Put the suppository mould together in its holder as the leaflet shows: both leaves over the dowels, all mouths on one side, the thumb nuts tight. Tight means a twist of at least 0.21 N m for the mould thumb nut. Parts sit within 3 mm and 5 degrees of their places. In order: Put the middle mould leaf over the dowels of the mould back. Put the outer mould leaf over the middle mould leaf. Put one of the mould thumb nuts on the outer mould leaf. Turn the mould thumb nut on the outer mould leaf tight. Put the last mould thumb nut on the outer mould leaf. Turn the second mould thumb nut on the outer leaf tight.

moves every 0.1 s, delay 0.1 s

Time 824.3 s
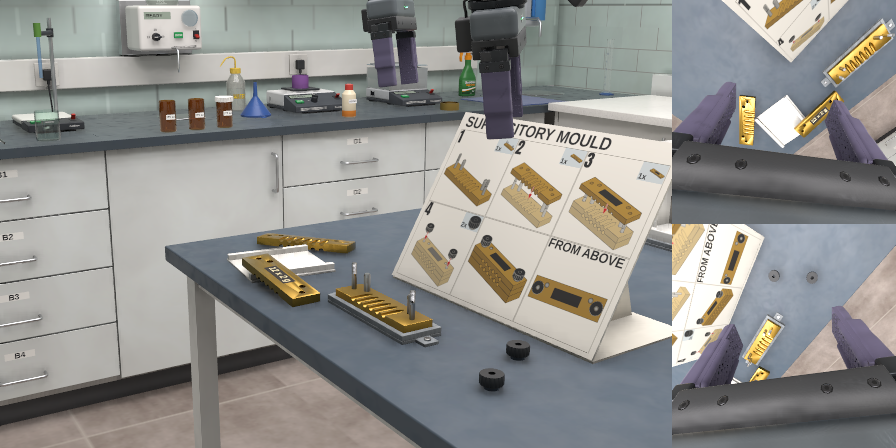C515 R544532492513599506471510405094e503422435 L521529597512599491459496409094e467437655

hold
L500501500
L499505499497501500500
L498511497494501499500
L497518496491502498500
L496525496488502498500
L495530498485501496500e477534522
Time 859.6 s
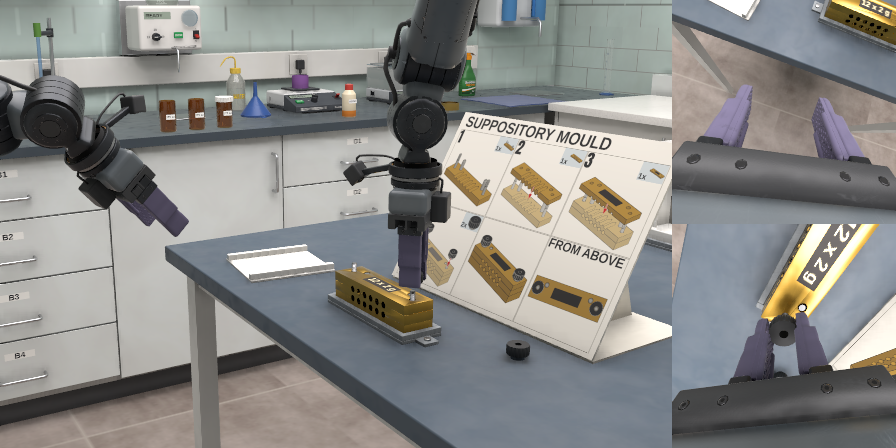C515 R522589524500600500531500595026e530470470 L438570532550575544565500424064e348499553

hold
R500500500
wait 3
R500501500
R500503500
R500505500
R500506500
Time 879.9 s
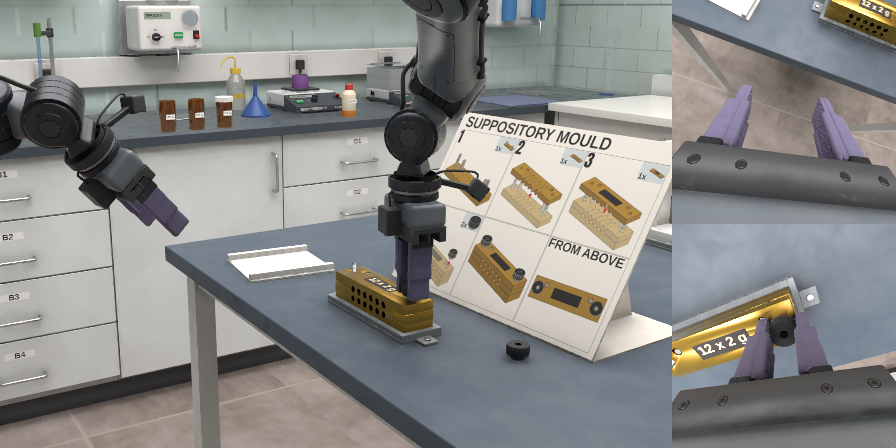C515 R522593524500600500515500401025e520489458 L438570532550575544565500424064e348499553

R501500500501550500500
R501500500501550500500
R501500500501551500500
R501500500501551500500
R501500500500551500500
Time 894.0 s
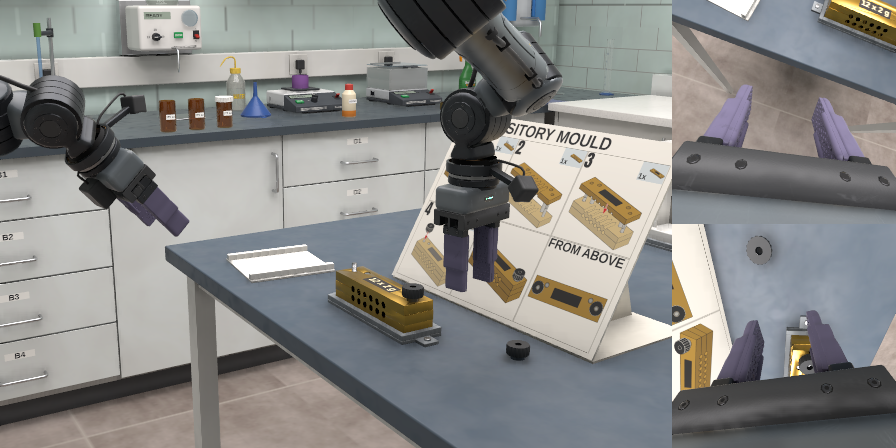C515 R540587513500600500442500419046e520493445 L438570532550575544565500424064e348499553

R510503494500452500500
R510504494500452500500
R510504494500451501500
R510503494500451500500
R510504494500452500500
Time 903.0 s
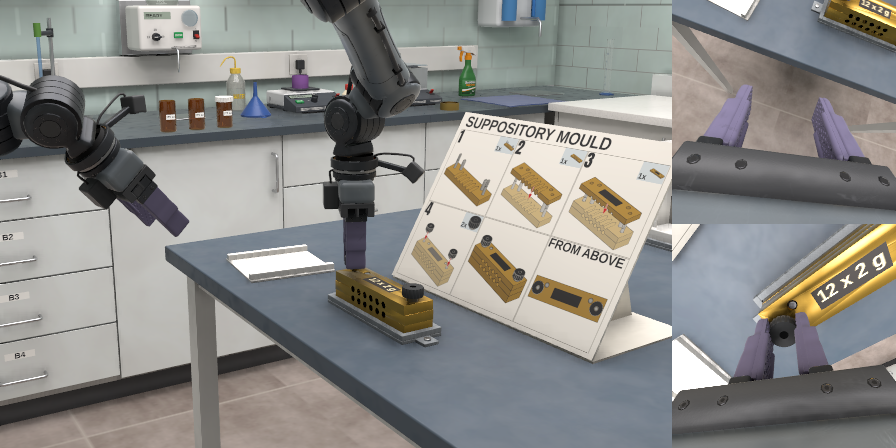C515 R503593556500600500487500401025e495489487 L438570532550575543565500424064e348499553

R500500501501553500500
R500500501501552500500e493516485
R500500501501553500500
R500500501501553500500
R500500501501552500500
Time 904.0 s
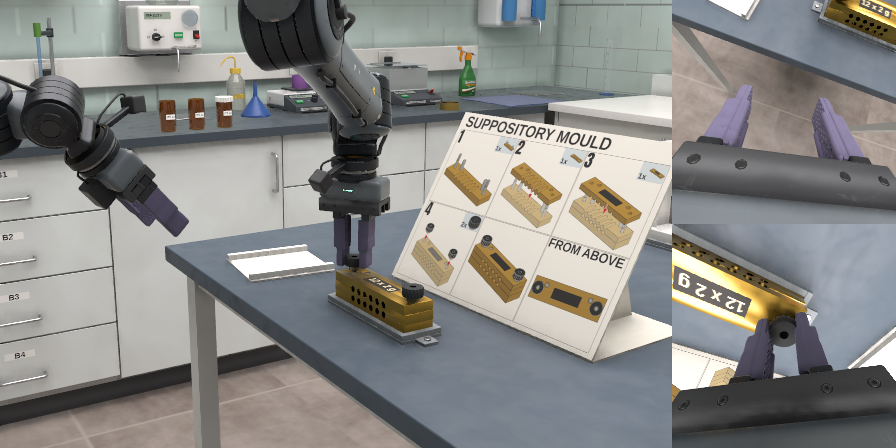C515 R502593556500600500418500558025e481503476 L438570532550575544565500424064e348499553

R500500501500552500500
R500500501500553500500
R500500501500553500500
R500500501500552500500
R500500501500552500500
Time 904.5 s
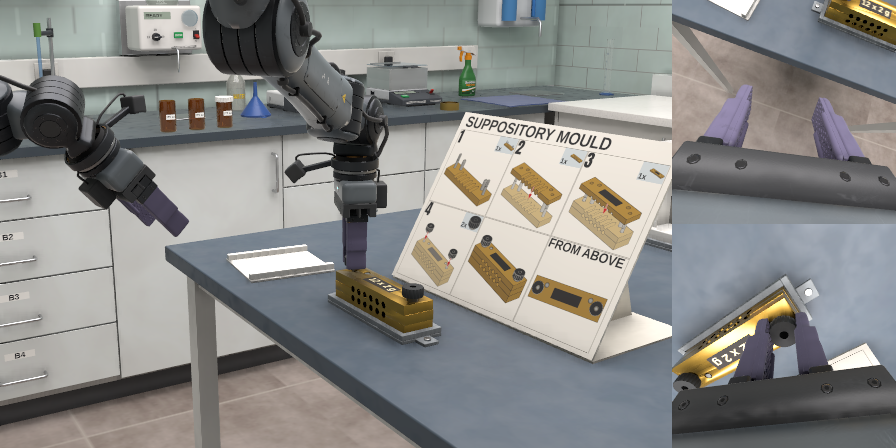C515 R502593556500600500497500600025e475503478 L438570532550575544565500424064e348499553

R500500501500552500500
R500500500500553500500e492493511
R500500500500553500500e496496506
R500500500500549500500e499499502
R500500500500529500500
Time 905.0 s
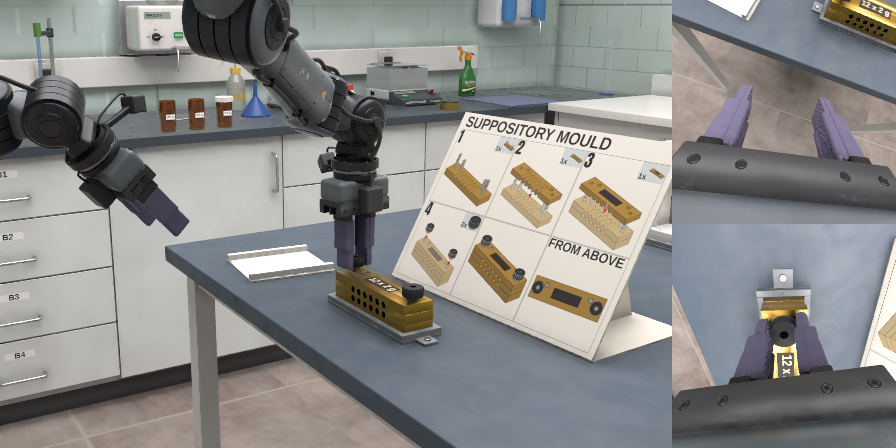C515 R503593557500600500588500547025e469501483 L438570532550575544565500424064e348499553

R500500500500509500500
hold
hold
R500500500500500500512
hold
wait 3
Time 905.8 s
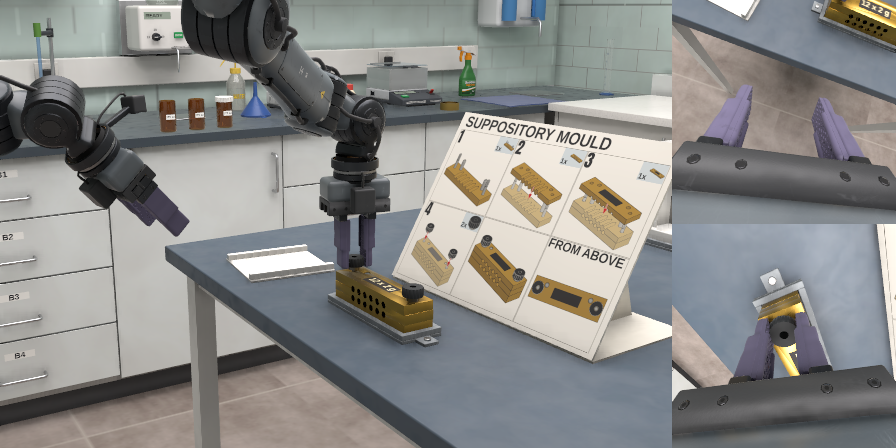C515 R503593557500600500595500531025e469500483 L438570532550575544565500424064e348499553

hold
R500500500500488500500
R500500500500467500500
R500500500500454500500
R501500500500450500500
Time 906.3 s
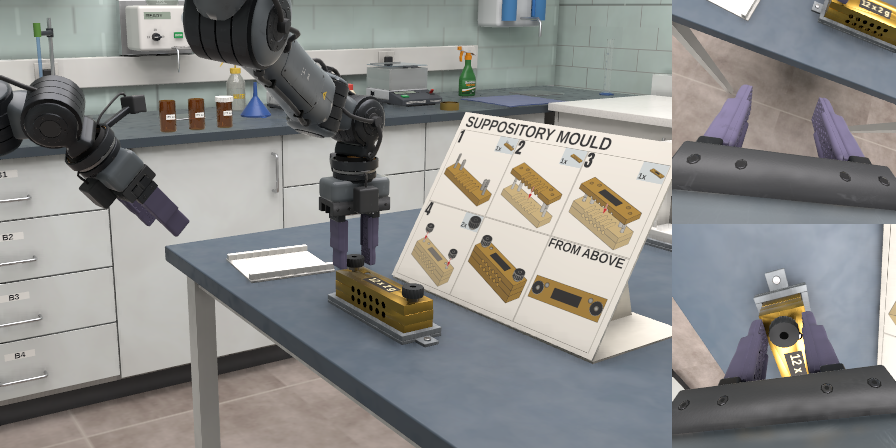C515 R502593557500600500580500561037e471502480 L438570532550575544565500424064e348499553

R501500500500449500500e514506488
R500500499500449500500
R500500499500450500500
R500500501500450501500
R500500501500450501500
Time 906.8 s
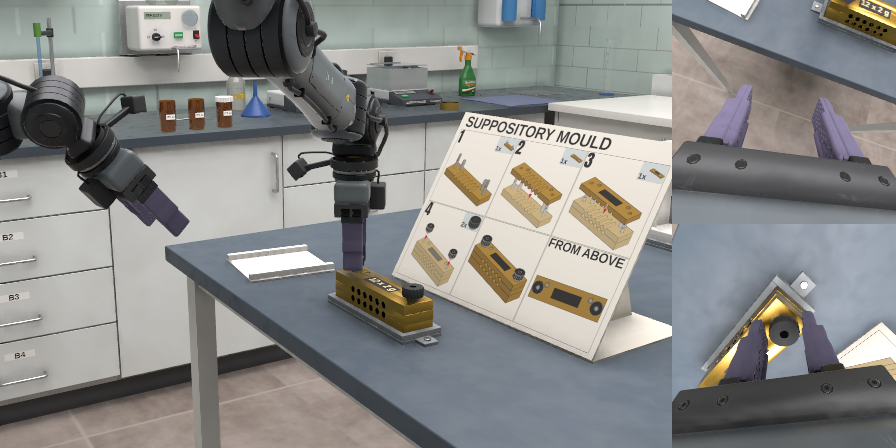C515 R502593556501600500493500600037e479504476 L438570532550575544565500424064e348500553

R500500500500450500500
R500500500500449500500
R500500500500449501500e518489507
R501499500500450501500
R501499500500450501500
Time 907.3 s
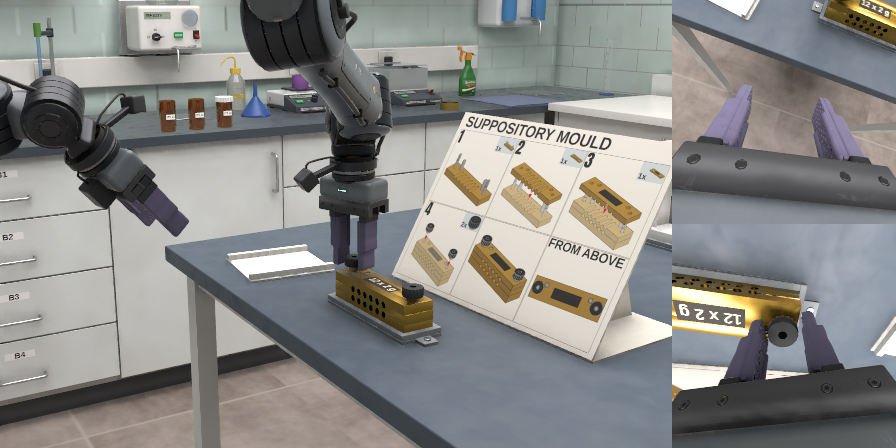C515 R502593557501600500418500557037e486501477 L438570532550575544565500424064e348499553

R500500500500450500500
R500500501500450500500
R500500500500450500500
R500500500500450500500
R500500500499450500500
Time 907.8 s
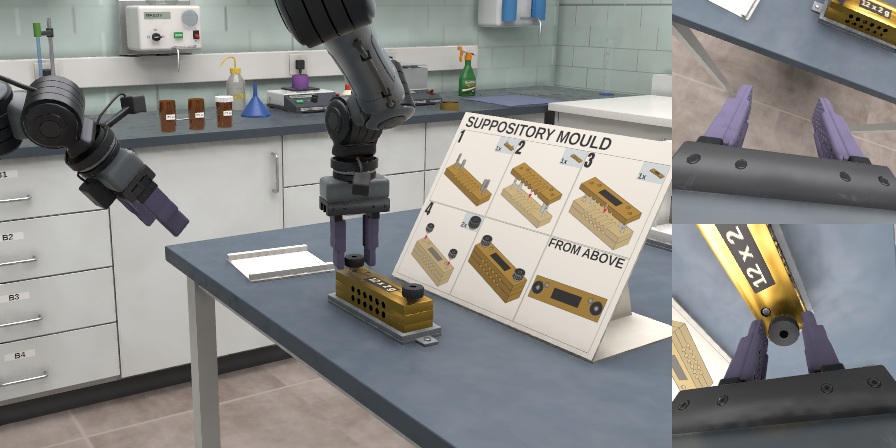C515 R503593557500600501407501464037e493494483 L438570532550575544565500424064e348499553

R500499501499450500500
R499499501500449500500
R500500500500449500500
R500500499500450500500
R500500501500450500500
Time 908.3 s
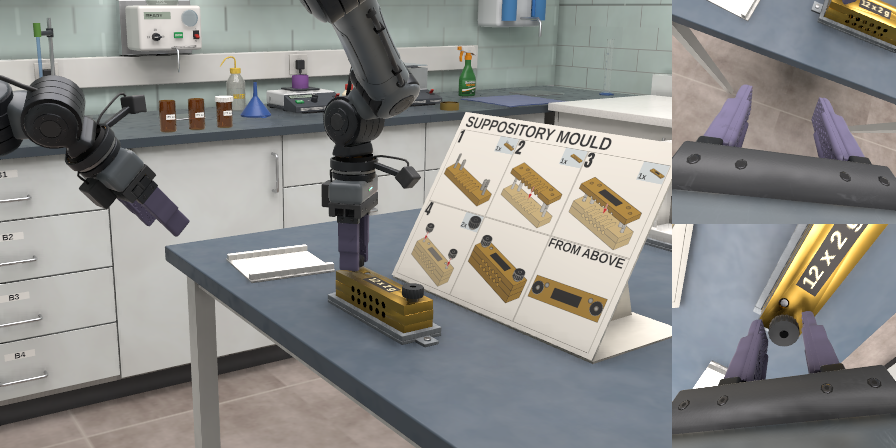C515 R503593557500600500488500401037e495486490 L438570532550575544565500424064e348499553

R500500500500449500500
R500499500500449500500
R500500500500449500500
R500500500500449500500
R499500500500450500500
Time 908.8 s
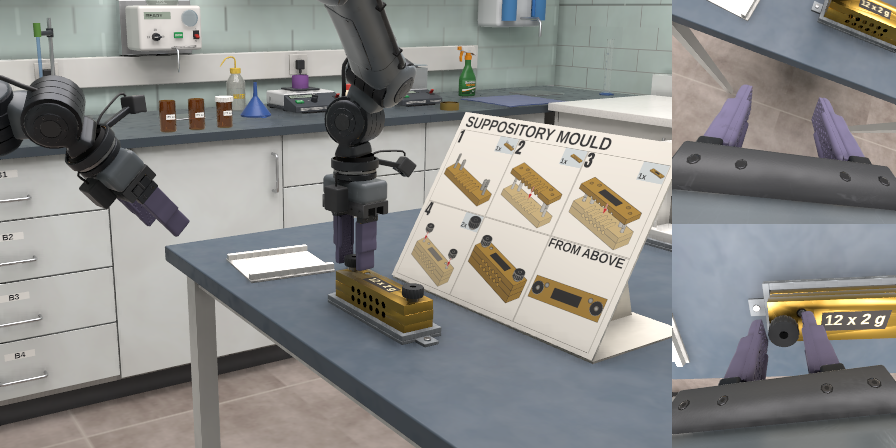C515 R503593557500600501576500435037e494482494 L438570532550575544565500424064e348499553

R500500500500450500500
R500500500500449500500
R500500500500449500500
R500500500500461500500
R500500500500482500500
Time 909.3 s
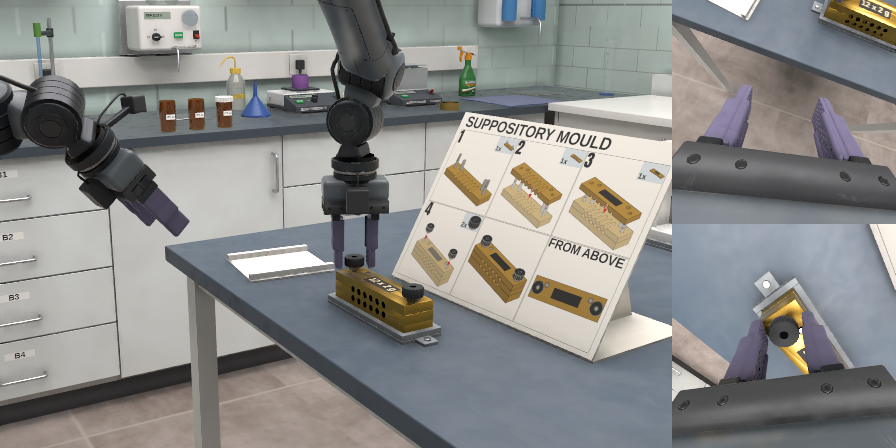C515 R503593557500600500597500525037e491480498 L438570532550575544565500424064e348499553

hold
hold
hold
R500500500500500500479
hold
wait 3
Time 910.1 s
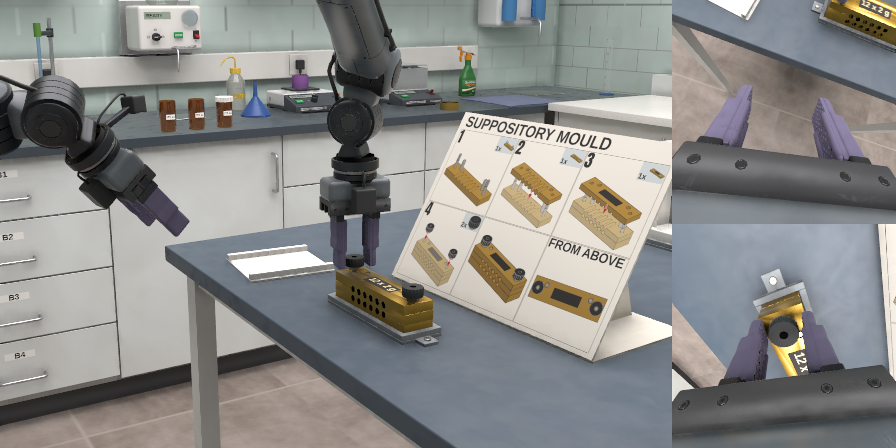C515 R503593557500600500594500534030e492480498 L438570532550575544565500424064e348499553

hold
hold
hold
R500500500500512500500
R500500500500533500500
R500500500500547500500
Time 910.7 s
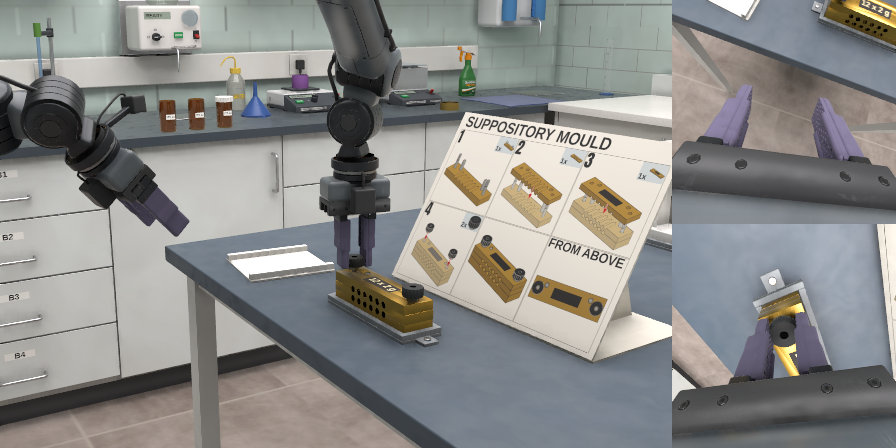C515 R503593557500600500598500519025e492480497 L438570532550575544565500424064e348499553

R500500500500550500500
R500500500500551500500
R500500500500551500500
R500500500500550500500
R499500500500551501500
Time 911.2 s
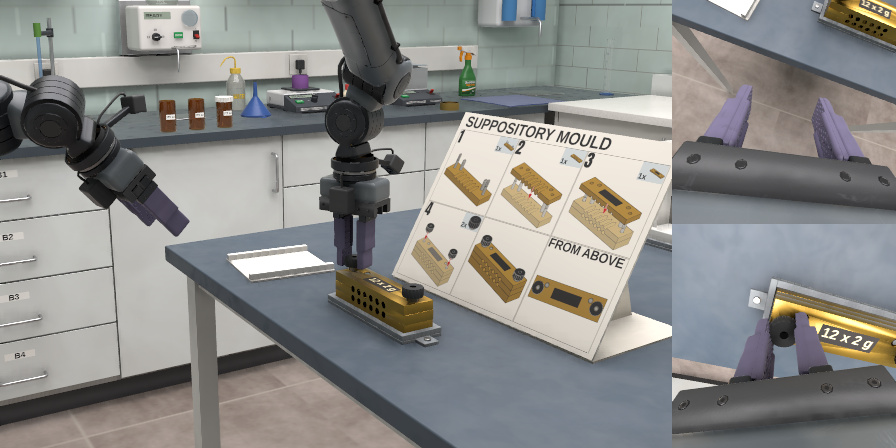C515 R503593557500600500571500430025e494483494 L438570532550575544565500424064e348499553

R499500500500551501500
R499500500500551500500
R499500501500551501500
R499500501500551501500
R499500501500551501500
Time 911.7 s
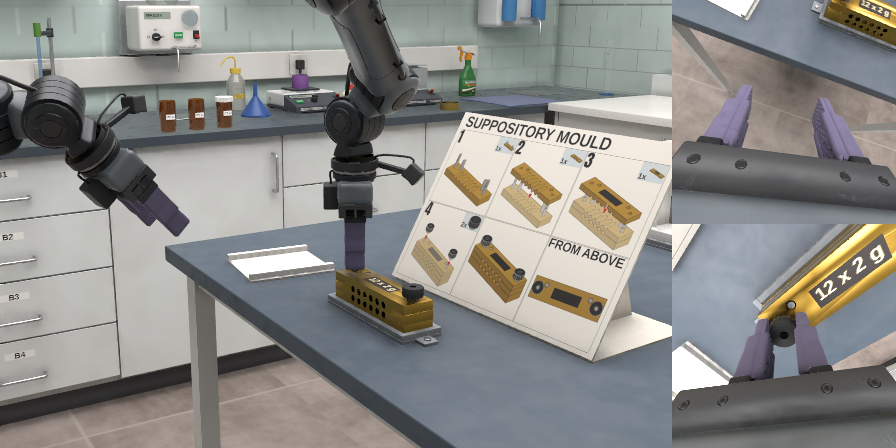C515 R503593556501600500480500402025e495487490 L438570532550575543565500424064e348499553

R499500501500550501500
R499500501500550500500
R499500501501551500500
R500500501501551501500
R500500501501551500500
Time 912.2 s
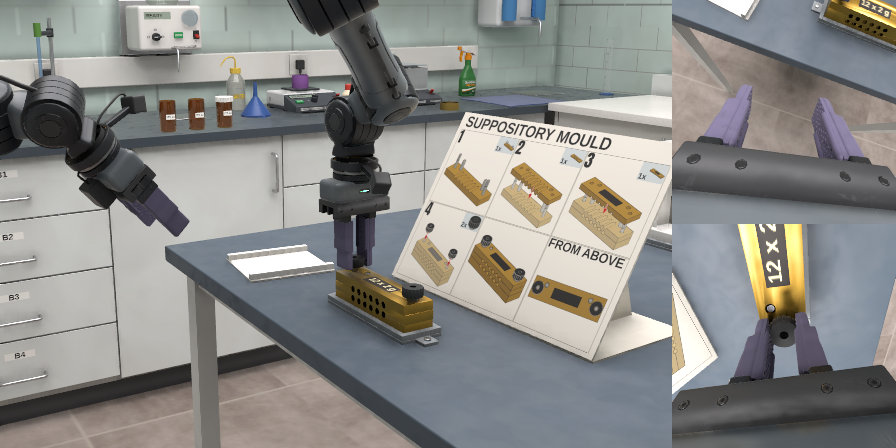C515 R503593556500600500408500462025e493493484 L438570532550575544565500424064e348499553

R500500501501551500500
R500500501501550500500
R500500501501550500500
R500500501501551500500
R500500501501551500500
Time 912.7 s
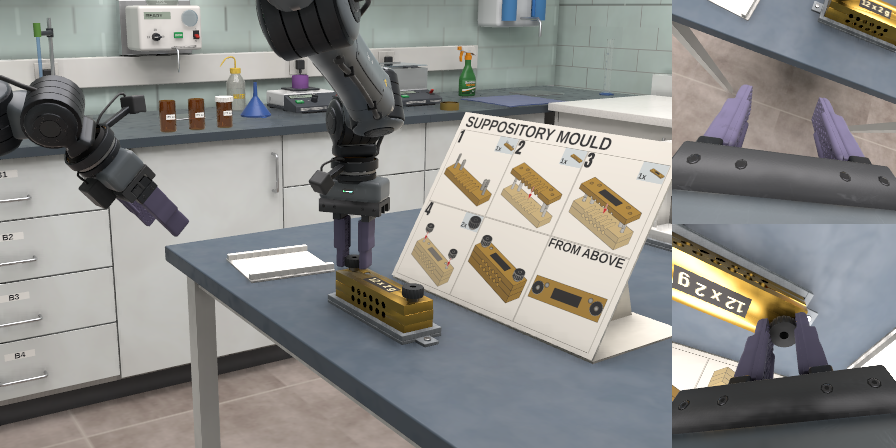C515 R502593556500600500412500548025e488499479 L438570532550575544565500424064e348499553

R500500501501551500500
R500500501501550500500
R500500501500550500500
R500500501500550500500
R500500501501551499500
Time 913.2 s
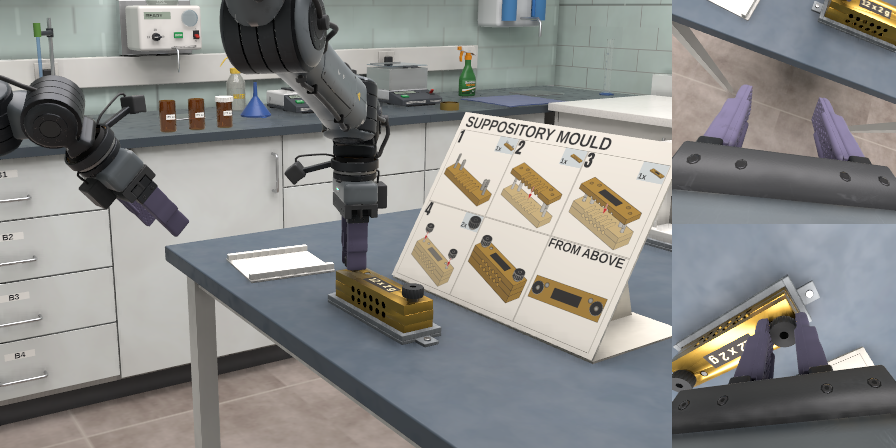C515 R502593556500600500501500600025e477503477 L438570532550575544565500424064e348499553

R501500500500551500500
R501500500500550500500
R500500500500550499500
R500500500500550500500e491495510
R500500500500539500500
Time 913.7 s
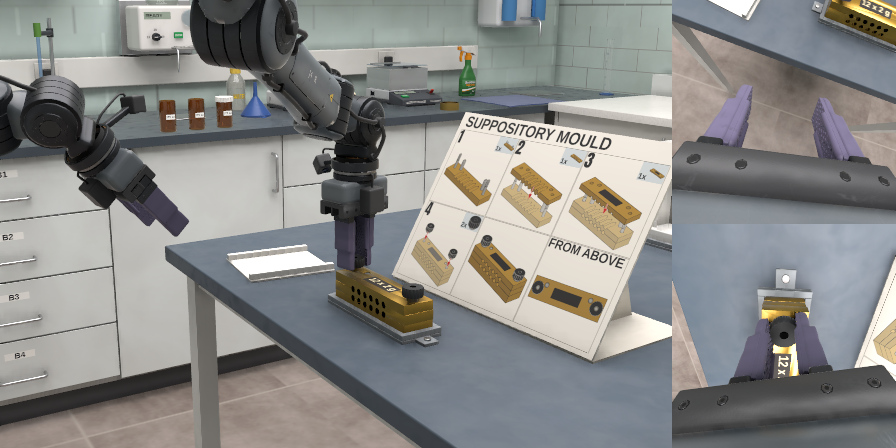C515 R502593557500600500578500562025e471502481 L438570532550575544565500424064e348499553

R500500500500518499500
hold
hold
R500500500500499500512
hold
hold
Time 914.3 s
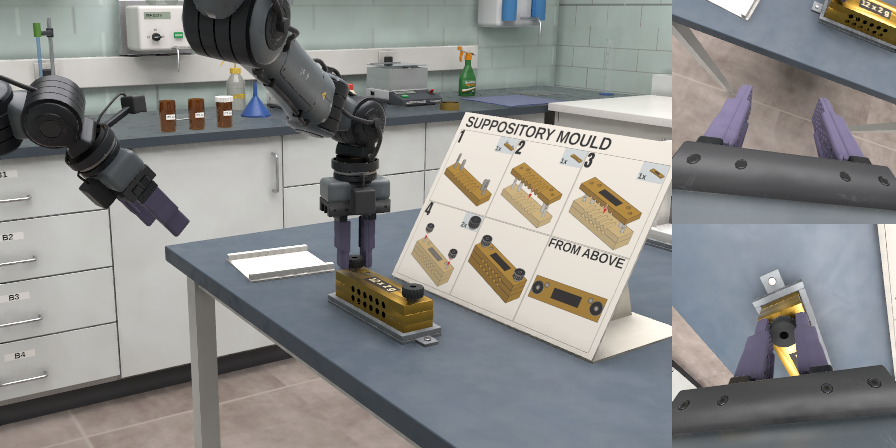C515 R503593557500600500595500531025e470501483 L438570532550575544565500424064e348499553

hold
hold
hold
R500500500500497500500
R500500500500479500500
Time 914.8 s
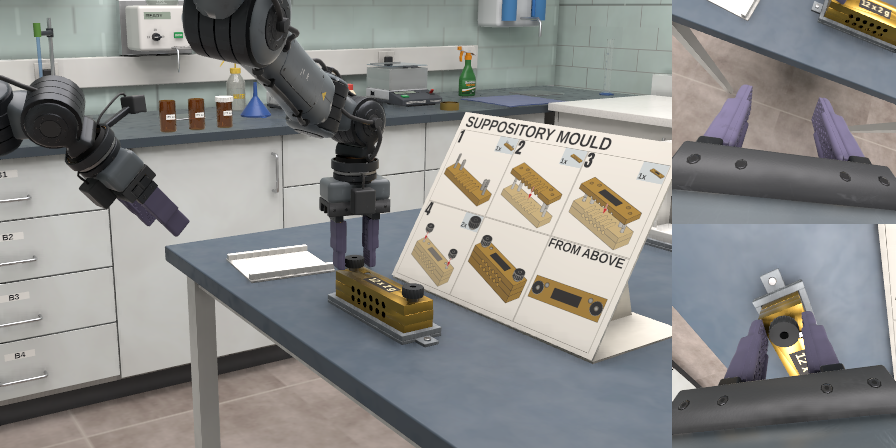C515 R503593557500600500595500531037e470501483 L438570532550575544565500424064e348499553

R500500500500459500500
R501500499500450500500
R500500500500449500500
R500500500500449500500
R500500500500450500500
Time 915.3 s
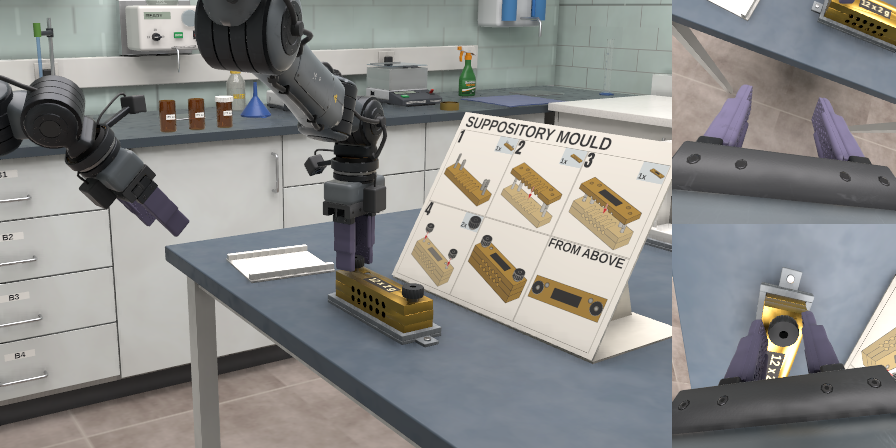C515 R503593557500600500550500587037e474503479 L438570532550575544565500424064e348499553

R500500500500450500500
R501500501500450501500e517497498
R501500501500450501500
R501499500500450501500
R499500499500450501500
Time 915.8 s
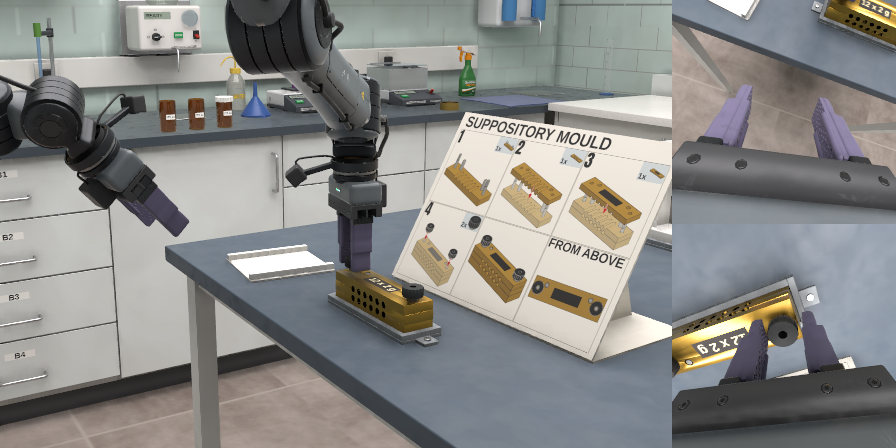C515 R503593557501600500447500585037e483502477 L438570532550575544565500424064e348500553

R500500500500449500500
R501500500500449500500
R500499501500450501500
R500499500500450501500e514484514
R500500500500450500500
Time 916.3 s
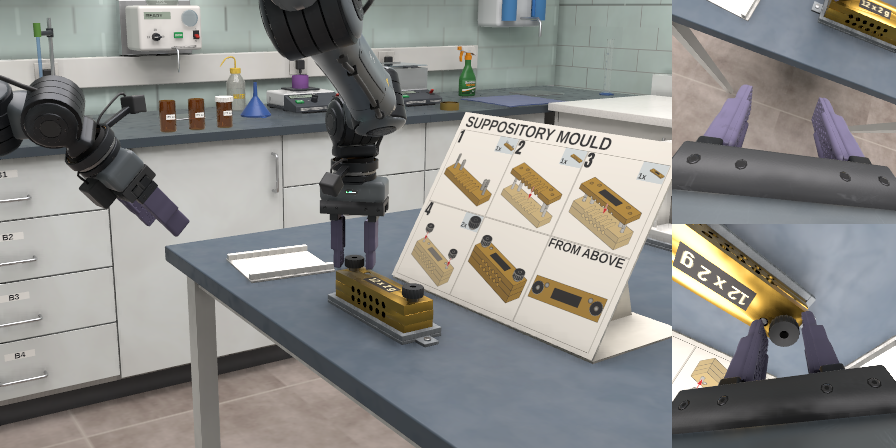C515 R503593557500600500401500512037e490498480 L438570532550575544565500424064e348500553

R501500500500450500500
R499500500500450500500
R500499500500450500500
R500500500500450500500
R500500501500449500500
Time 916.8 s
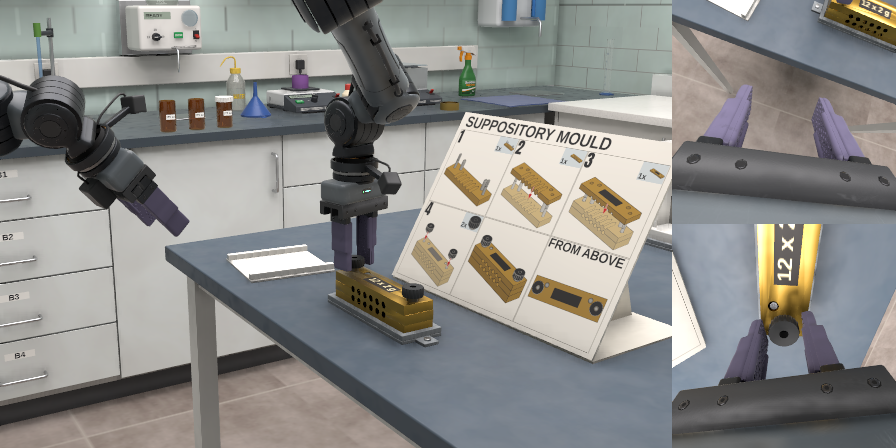C515 R503593556500600500442500418037e495489488 L438570532550575544565500424064e348499553

R499500500499449500500
R500499500500450500500
R500500500500450500500
R500500500500449500500
R499499501500449500500
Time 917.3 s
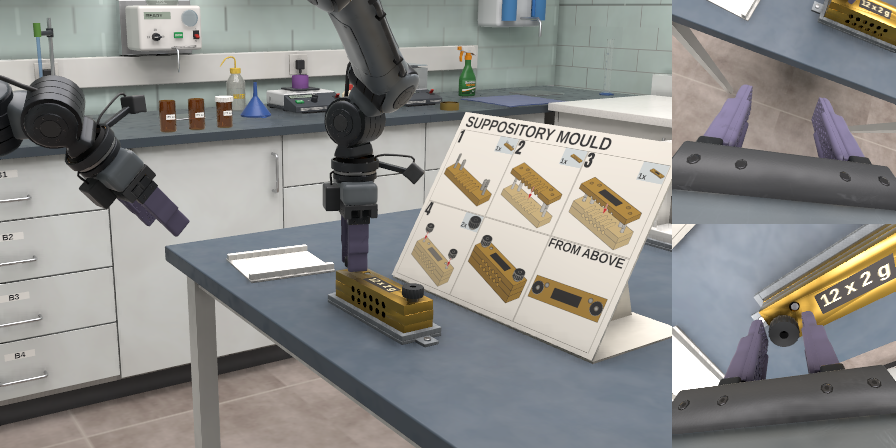C515 R503593556500600500527500404037e494484492 L438570532550575544565500424064e348499553

R500500500500449500500
R500501500500450500500
R500500500500450500500
R500499500500449500500
R500500500500449500500
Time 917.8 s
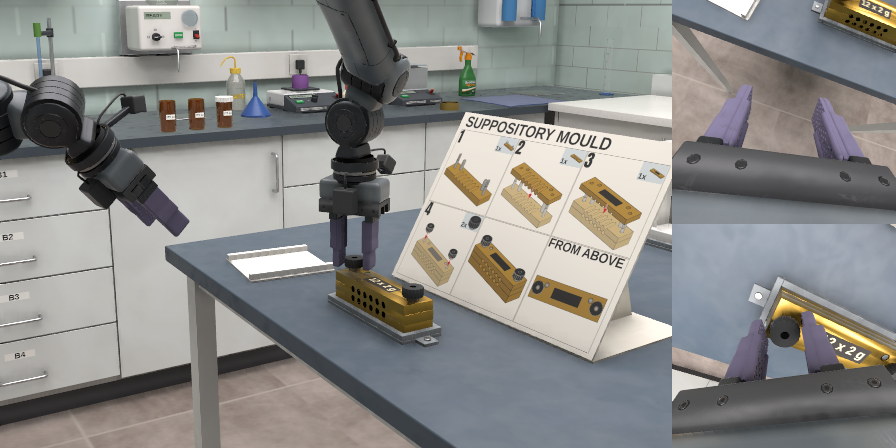C515 R502593557500600500595500469037e491481497 L438570532550575544565500424064e348499553

R500500500500453500500
R500500500500471500500
hold
R500500500500499500500
hold
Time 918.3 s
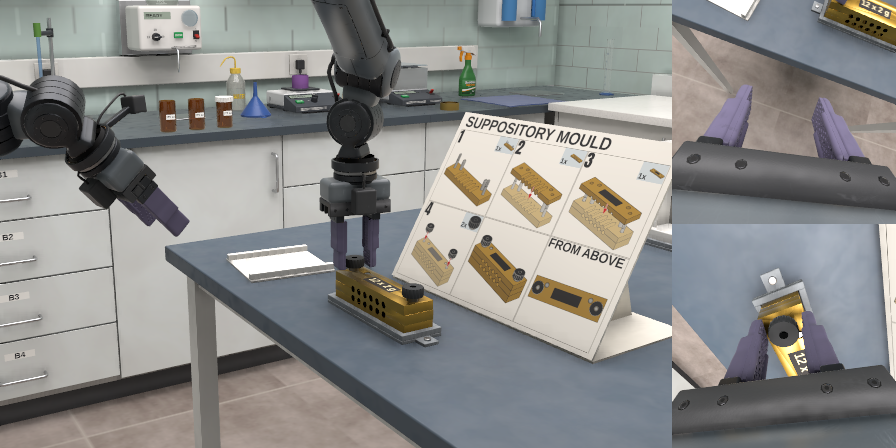C515 R503593556500600500594500534037e489480499 L438570532550575544565500424064e348499553

R500500500500500500479
hold
hold
hold
hold
hold
